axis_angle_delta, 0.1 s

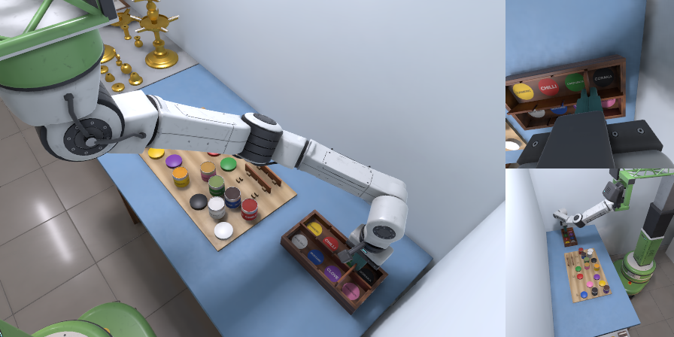R 752 -364 74, -1 1 -100, 2 -100 -1, 4. Base. Camera 279 -462 935, 42 47 -78, 77 -64 3

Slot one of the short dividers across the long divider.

position: 0.0 -0.2 0.0; rotation: -0.12 -0.94 0.31 0.4; gripper: 0.0
